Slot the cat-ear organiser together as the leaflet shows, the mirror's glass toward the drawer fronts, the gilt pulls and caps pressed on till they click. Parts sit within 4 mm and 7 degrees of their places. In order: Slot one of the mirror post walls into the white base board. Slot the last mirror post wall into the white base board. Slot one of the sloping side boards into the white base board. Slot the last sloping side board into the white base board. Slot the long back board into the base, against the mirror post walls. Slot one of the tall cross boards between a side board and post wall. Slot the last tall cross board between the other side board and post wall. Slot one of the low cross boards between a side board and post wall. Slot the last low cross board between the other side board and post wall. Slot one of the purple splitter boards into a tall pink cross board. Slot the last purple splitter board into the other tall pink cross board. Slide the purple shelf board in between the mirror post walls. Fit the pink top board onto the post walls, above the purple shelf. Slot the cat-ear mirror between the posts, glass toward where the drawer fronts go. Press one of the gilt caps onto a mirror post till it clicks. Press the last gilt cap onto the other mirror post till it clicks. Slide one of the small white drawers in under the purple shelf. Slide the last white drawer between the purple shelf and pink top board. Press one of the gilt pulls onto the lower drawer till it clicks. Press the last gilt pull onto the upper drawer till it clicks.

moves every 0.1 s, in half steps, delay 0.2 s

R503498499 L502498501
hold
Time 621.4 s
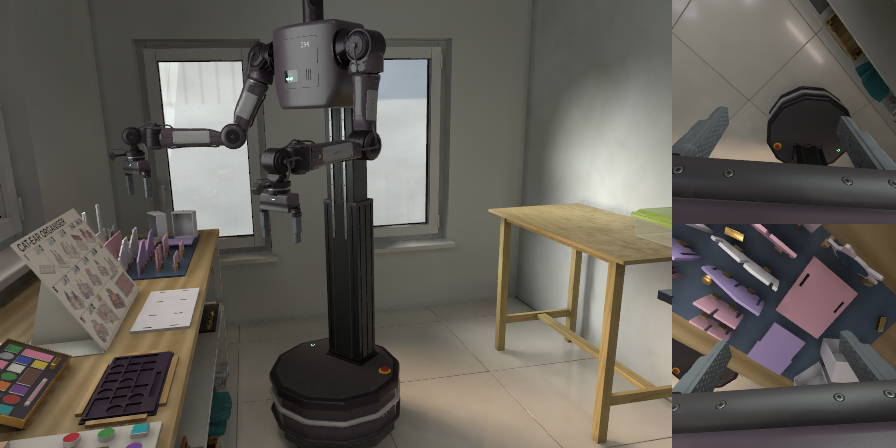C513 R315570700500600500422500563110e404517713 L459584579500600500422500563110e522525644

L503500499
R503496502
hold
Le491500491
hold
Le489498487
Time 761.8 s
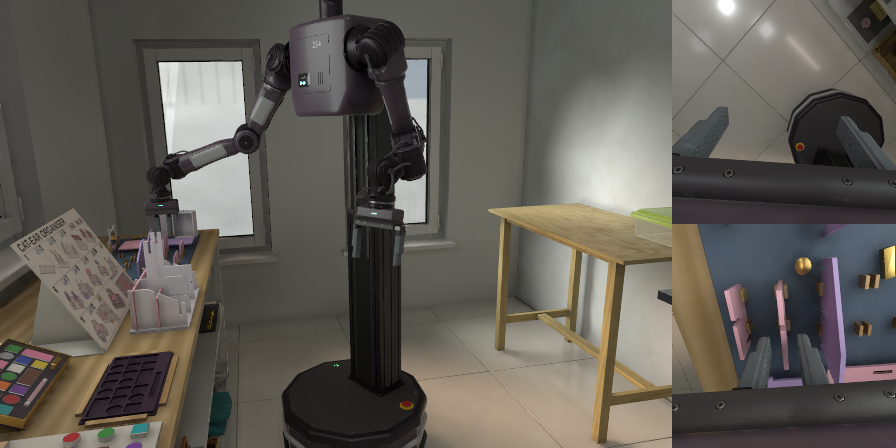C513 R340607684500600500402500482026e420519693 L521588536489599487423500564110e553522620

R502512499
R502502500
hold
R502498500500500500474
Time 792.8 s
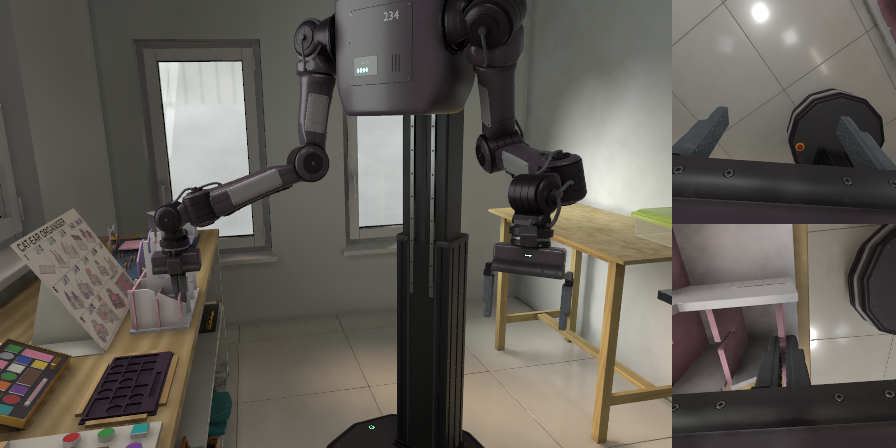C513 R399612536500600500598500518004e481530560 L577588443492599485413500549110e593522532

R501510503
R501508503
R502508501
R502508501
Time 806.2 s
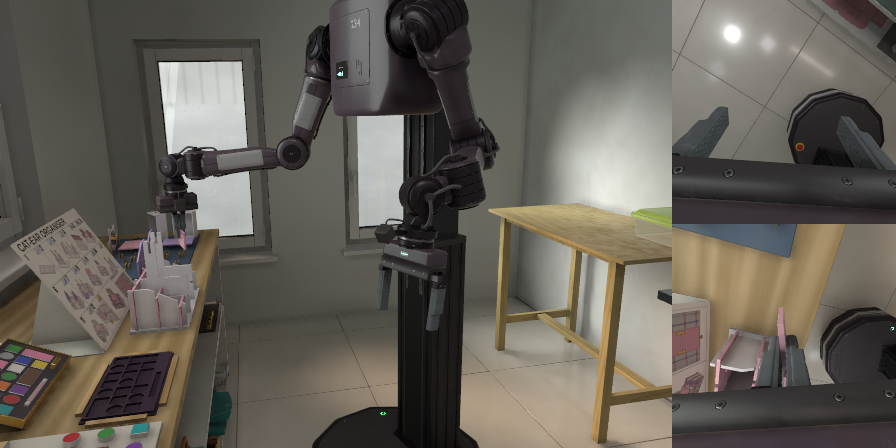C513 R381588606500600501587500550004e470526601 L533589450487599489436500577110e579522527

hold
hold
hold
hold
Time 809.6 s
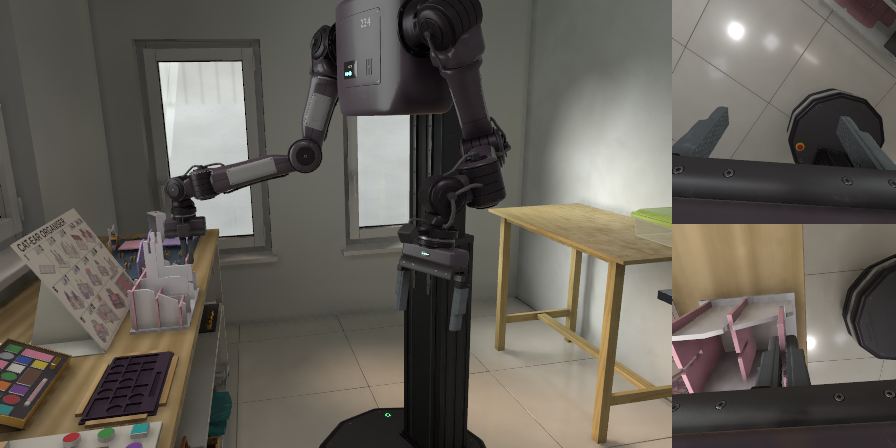C513 R390602587500600500598500518004e477527592 L536588449487599489435500576110e582522527

R502506502
R502508502
R502508500
R502508500
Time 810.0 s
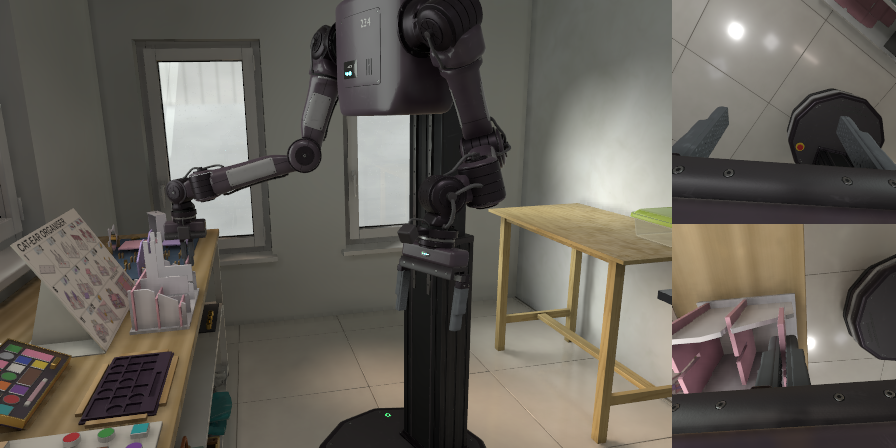C513 R390604587500600500598500517004e477527591 L536588449487599489435500576110e582522527

R502508500
R502506500
R500504500
R500504500
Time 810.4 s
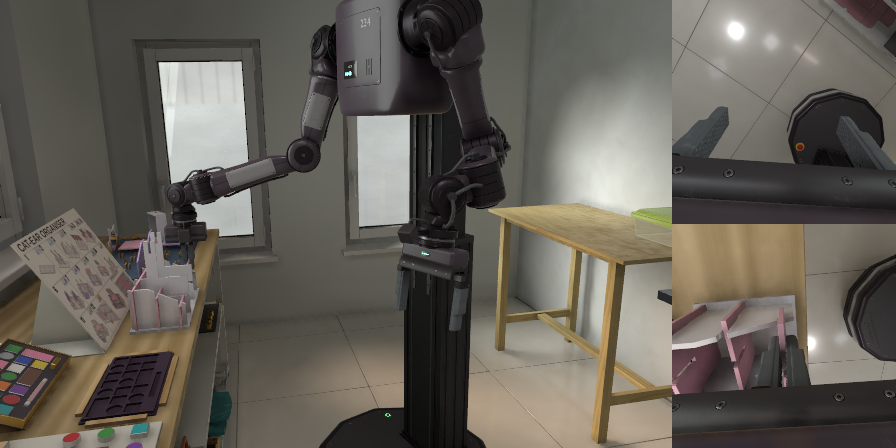C513 R390606587500600500598500517004e476527591 L536588449487599489435500576110e582522527

hold
hold
hold
R504500502
R504502502
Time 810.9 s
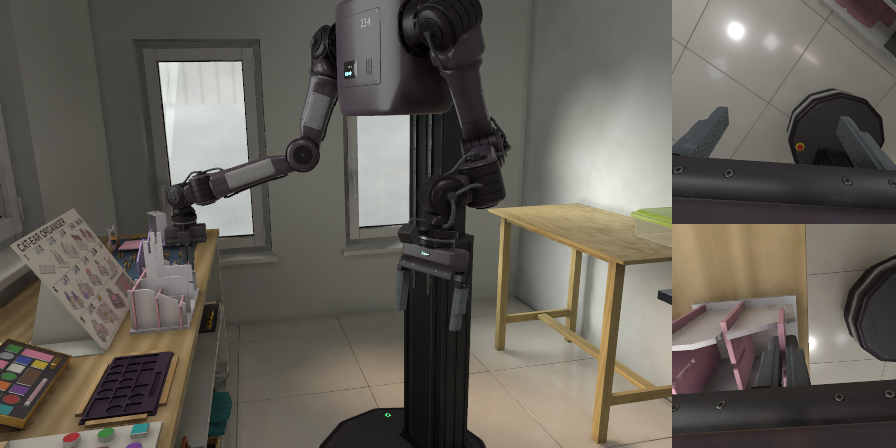C513 R390607587500600500598500517004e476527591 L536588449487599489435500576110e582522527

hold
R502502500
R502504500
R502504500
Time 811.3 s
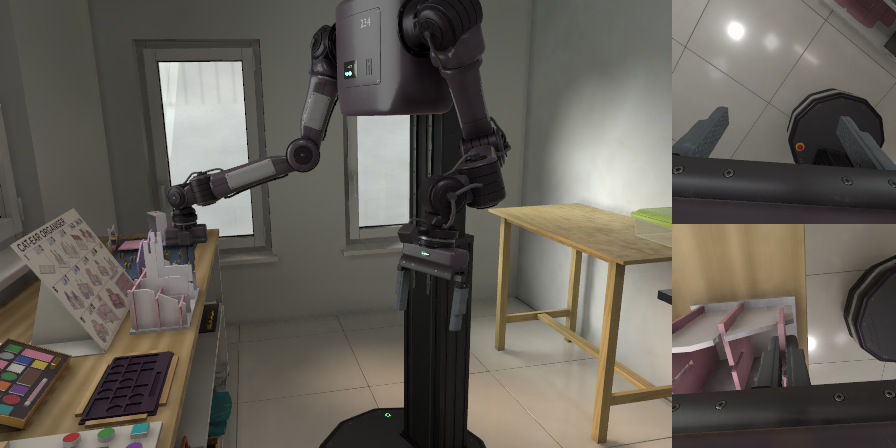C513 R390607587500600500598500518004e476527591 L536588449487599489435500576110e582522527

R502504500
R502506502
R502508502
R502508500
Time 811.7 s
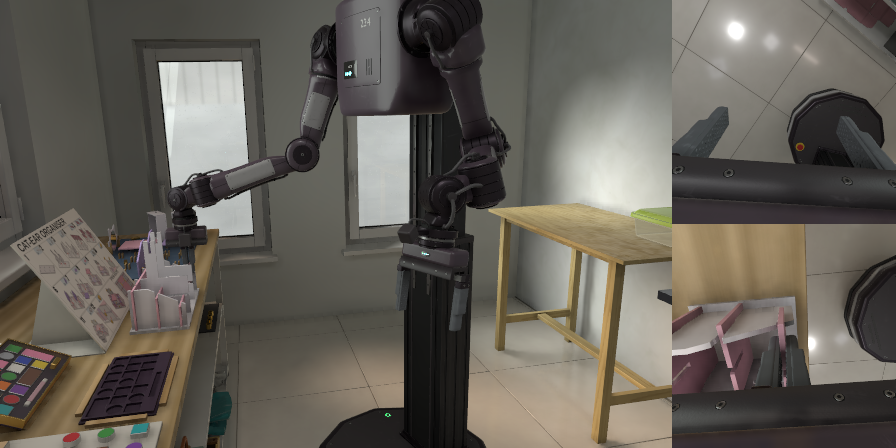C513 R391609587500600500598500517004e476527590 L536588449487599489435500576110e582522527

R502510500
R502510500
R502508502
R502508500
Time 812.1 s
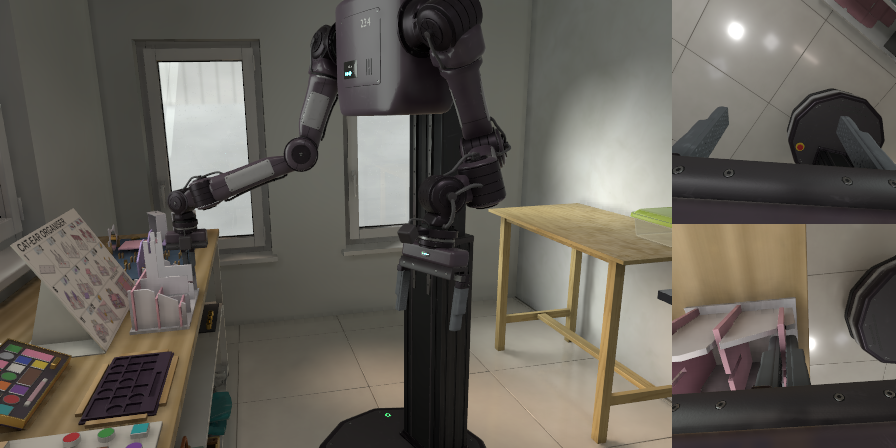C513 R391612587500600500598500517004e475526590 L536588449487599489435500576110e582522527

R502508500
R502508500
R502508502
R502508502
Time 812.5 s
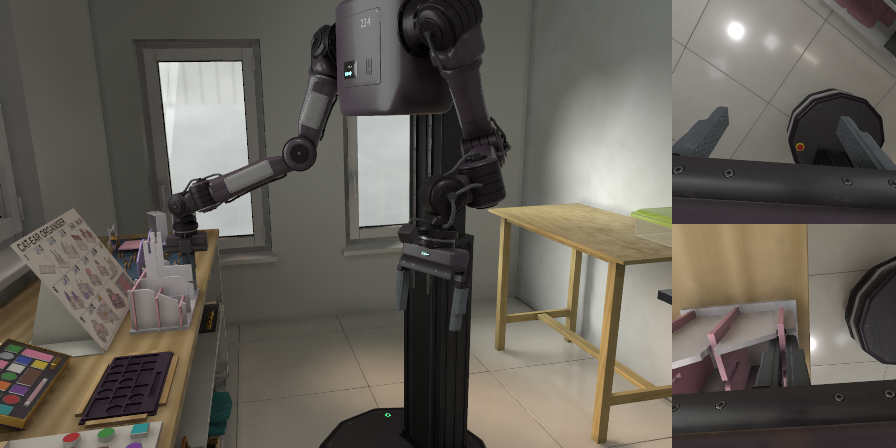C513 R391614587500600500598500518004e474526590 L536588449487599489435500576110e582522527

R502510500
R502510500
R502506500
R502504500
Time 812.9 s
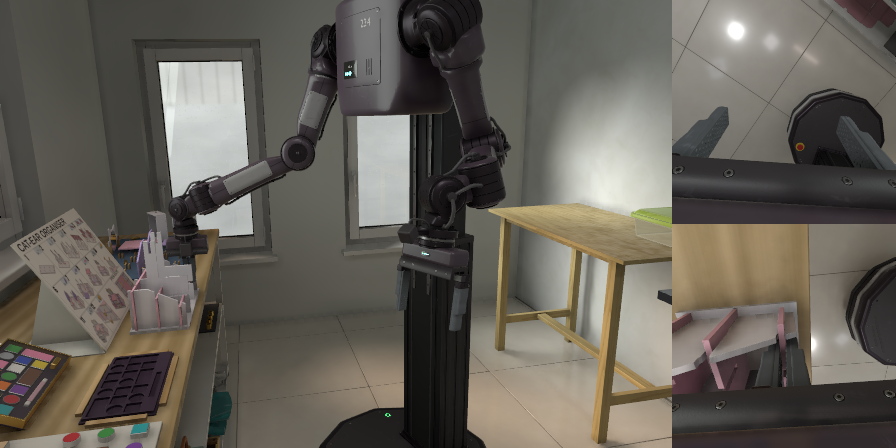C513 R390616587500600500598500517004e473526589 L536588449487599489435500576110e582522527

R502504500
R502504500
hold
hold
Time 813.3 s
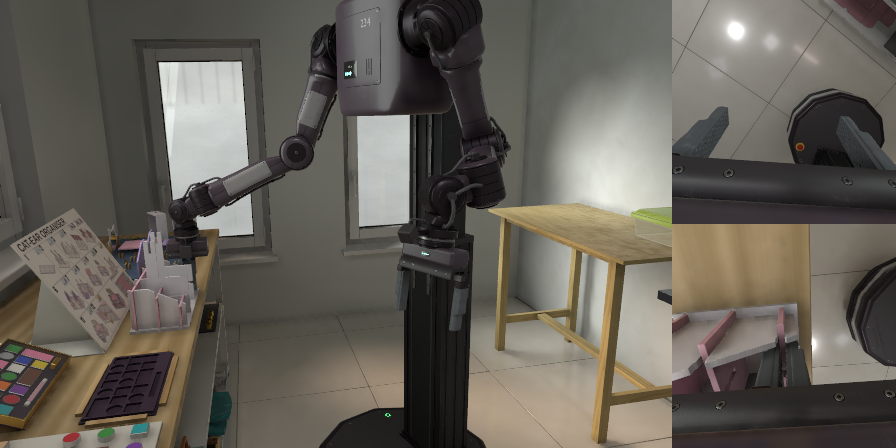C513 R390617587500600500598500517004e472525589 L536588449487599489435500576110e582522527

hold
R502500500500500500522
hold
hold
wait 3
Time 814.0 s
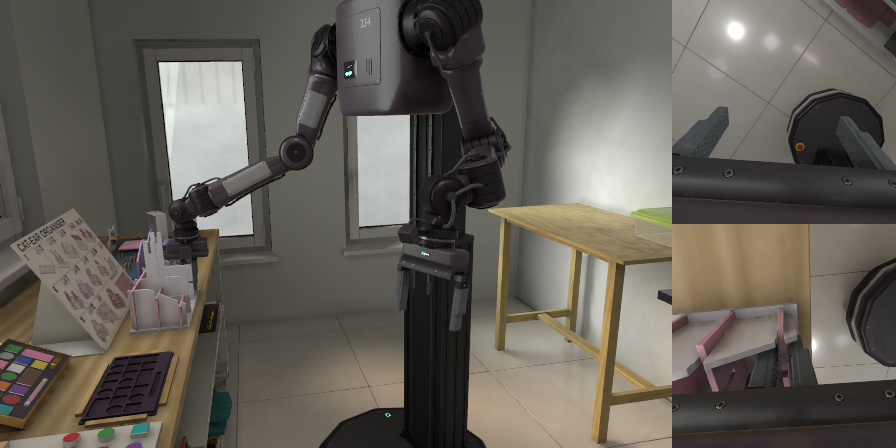C513 R391618587500600500598500517026e472525589 L536588449487599489435500576110e582522527

hold
R502484500
R502464502
R500444508504498500500
R495430516508494502500
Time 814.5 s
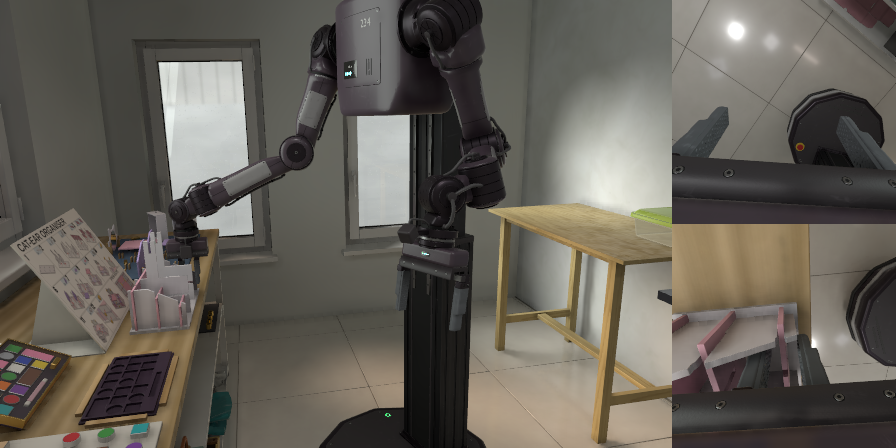C513 R390615587500600500598500518026e474526589 L536588449487599489435500576110e582522527

R486430531518488505500
R479442549528482508500
R479454553530480508500
R483466543524482505500
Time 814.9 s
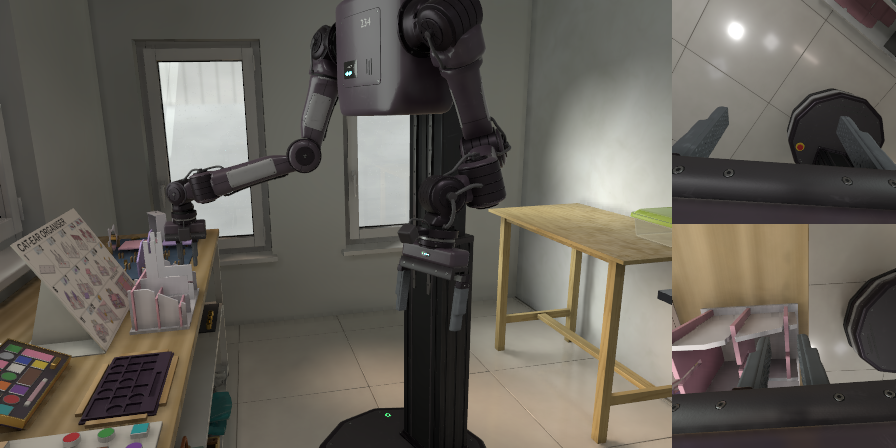C513 R388601592497599510597501524026e476528598 L537588449487599489435500576110e582522527

R490478525516490503500
R497490510
hold
hold
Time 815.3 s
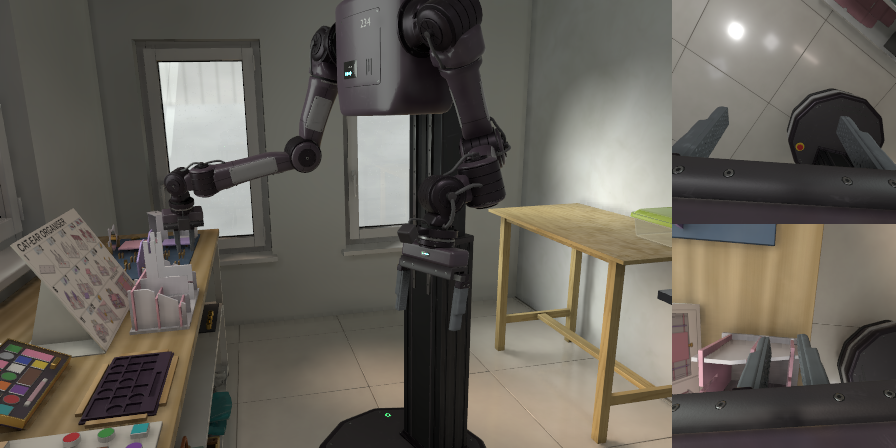C513 R385595600491597524594500534026e475527605 L536588449487599489435500576110e582522527

hold
B504498498
B512492494
B522484488
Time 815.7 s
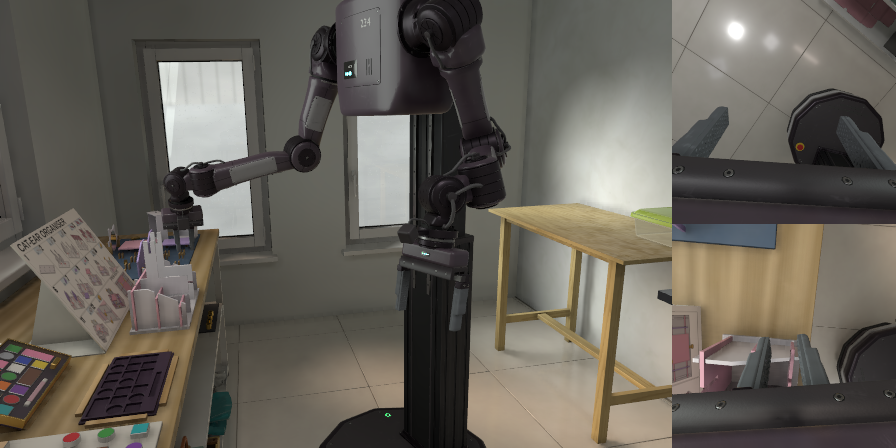C513 R385595600491597524594500534026e474527605 L536588449487599489435500576110e582522527

B532478483
B540472479
B546468476
B549465475
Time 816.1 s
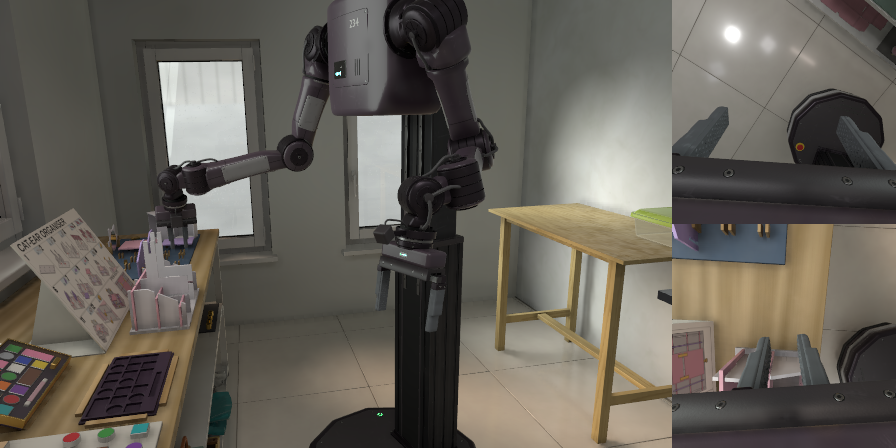C513 R374594607492597525595500530026e461527609 L519588451486598489439500579110e564522527

B549465474
B547466474
B544469476
B539473480
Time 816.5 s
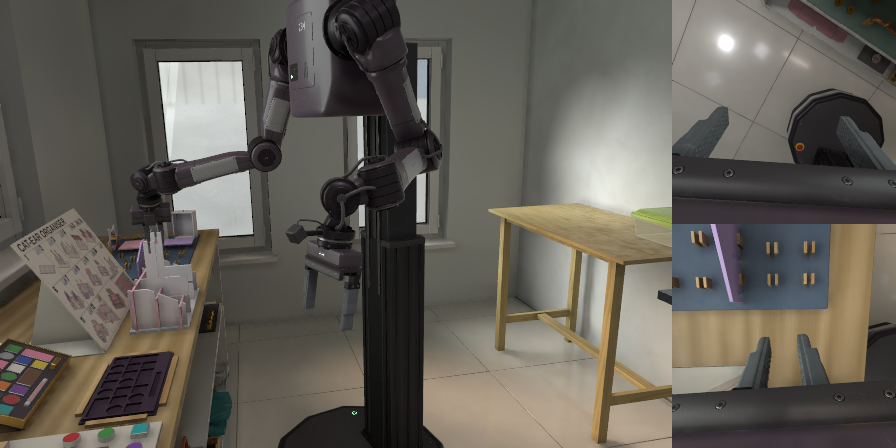C513 R351595623495597525597500523026e439527619 L484589455486599491445500583110e535522528

B531479484
B521485489
B510493494
hold
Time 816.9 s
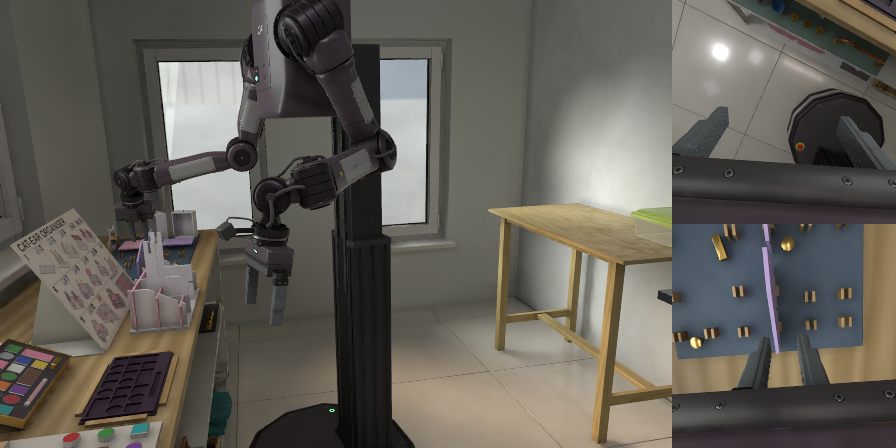C513 R335596636496597525599499517026e425527626 L458588461486599491450501586110e517522530

hold
hold
hold
hold
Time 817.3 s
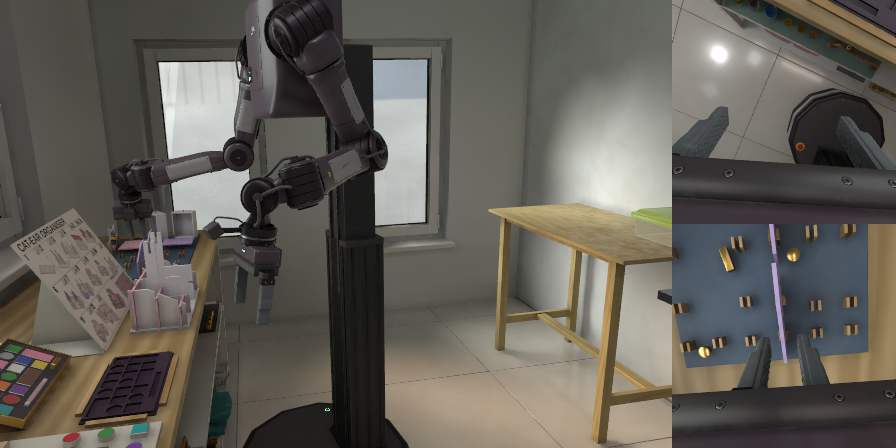C513 R336594637496597526599500516026e425527626 L458588461485599491450500587110e516522530

hold
hold
hold
hold
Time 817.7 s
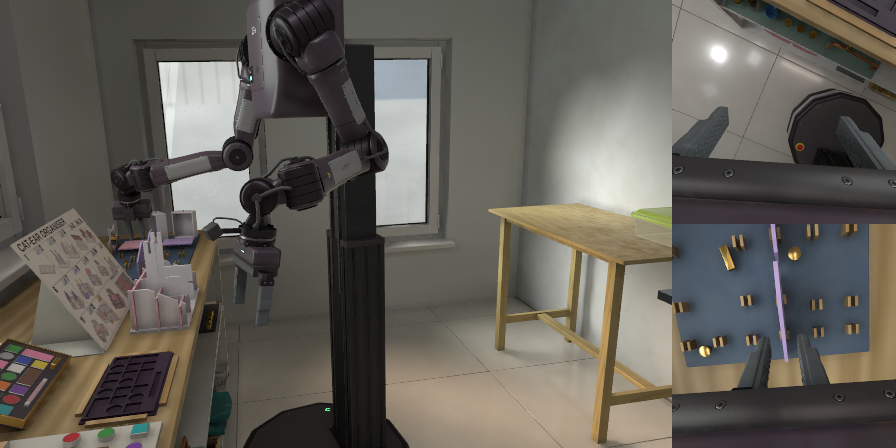C513 R335595637496597525599500516026e424527626 L456588461485599491450500587110e516522530

R502500500
R500514498
R500526496
R501526496
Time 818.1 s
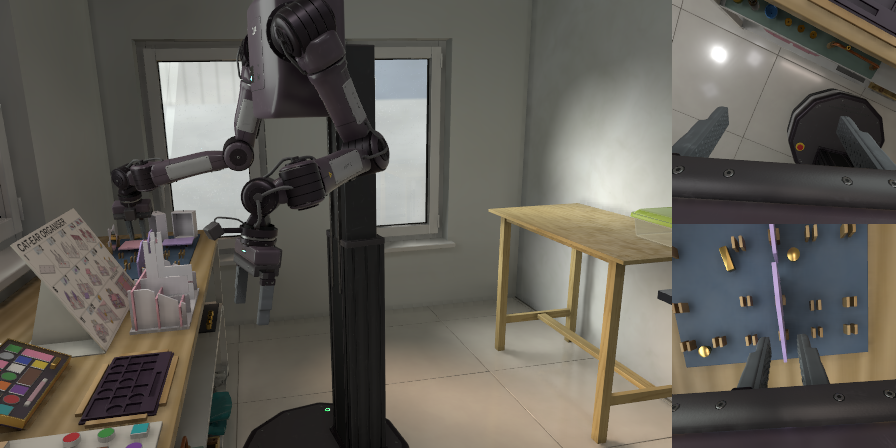C513 R335595637496597526599500516026e424527625 L457588461485599491450500587110e516522530

R502520498
R502516498
R500510498
R502504500
